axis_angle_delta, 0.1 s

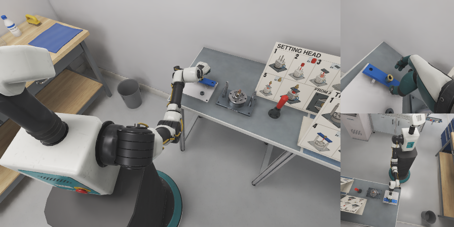R 658 -339 86, 29 -11 -95, 89 -33 31, 54, tips 15 12 124, 24 81 125, 7 81 125, -10 40 66, -21 39 60. Base. Camera -174 -346 928, 53 15 -83, 15 -99 -8

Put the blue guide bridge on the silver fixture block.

position: 0.1 0.0 -0.2; rotation: 0.35 0.94 0.00 1.5; gripper: 5.4; thumb: 0.0 0.0 0.0; index: 0.0 0.0 0.0; ring: 0.0 0.0 0.0; little: 0.1 0.0 -0.1
base: 0.0 0.0 0.0
